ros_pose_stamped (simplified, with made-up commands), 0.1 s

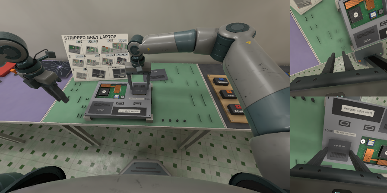R 583 53 71, 0 0 -100, -1 100 0, 91. L 431 421 134, 0 0 -100, -25 -97 0, 30. Base. Camera 130 5 550, 62 2 -78, 3 -100 0
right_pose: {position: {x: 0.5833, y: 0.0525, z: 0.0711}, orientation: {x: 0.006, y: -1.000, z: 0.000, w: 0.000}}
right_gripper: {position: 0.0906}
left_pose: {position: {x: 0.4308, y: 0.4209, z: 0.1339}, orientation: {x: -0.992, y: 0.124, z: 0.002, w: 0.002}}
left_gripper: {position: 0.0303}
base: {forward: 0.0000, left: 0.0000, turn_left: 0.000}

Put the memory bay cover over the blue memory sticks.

right_pose: {position: {x: 0.5832, y: 0.0535, z: 0.0678}, orientation: {x: 0.000, y: -1.000, z: -0.003, w: 0.001}}
right_gripper: {position: 0.0788}
left_pose: {position: {x: 0.4309, y: 0.4207, z: 0.1340}, orientation: {x: -0.992, y: 0.124, z: 0.003, w: 0.002}}
base: {forward: 0.0000, left: 0.0001, turn_left: 0.000}
